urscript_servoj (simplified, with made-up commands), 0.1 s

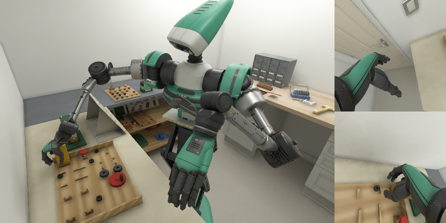R joints 87 60 -116 84 50 -63 102, 520 -451 965, -1 0 -100, 53 -85 -1, 36, tips 15 22 124, 23 72 125, 6 73 125, -10 40 66, -21 39 59. L joints 53 45 -27 114 48 -102 36, 495 226 1234, 0 0 -100, -100 0 0, 96, tips 15 12 123, 21 -106 124, 4 -106 125, -13 -107 122, -28 -104 102. Torso joints 414. Base. Camera 809 369 1631, -74 -47 -48, -55 84 2
right: servoj([1.5238, 1.0518, -2.0232, 1.4725, 0.8694, -1.1022, 1.7783])
right: rq_move(160)
right: set_thumb([0.015, 0.022, 0.124])
right: set_index([0.023, 0.072, 0.125])
right: set_middle([0.006, 0.073, 0.125])
right: set_ring([-0.010, 0.040, 0.066])
right: set_little([-0.021, 0.039, 0.059])
left: servoj([0.9171, 0.7796, -0.4756, 1.9846, 0.8316, -1.7773, 0.6351])
left: rq_move(0)
left: set_thumb([0.015, 0.012, 0.123])
left: set_index([0.021, -0.106, 0.124])
left: set_middle([0.004, -0.106, 0.125])
left: set_ring([-0.013, -0.107, 0.122])
left: set_little([-0.028, -0.104, 0.102])
set_torso([0.414])
set_base([0.000, 0.000, 0.0000])

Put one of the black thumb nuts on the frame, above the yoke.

right: servoj([1.4421, 0.9707, -2.0157, 1.3827, 0.8525, -1.0854, 1.8702])
right: rq_move(159)
right: set_thumb([0.015, 0.021, 0.124])
right: set_index([0.023, 0.073, 0.125])
right: set_ring([-0.010, 0.041, 0.066])
right: set_little([-0.021, 0.039, 0.060])
left: servoj([0.9148, 0.7811, -0.4739, 1.9882, 0.8329, -1.7782, 0.6365])
set_base([0.000, 0.000, 0.0002])
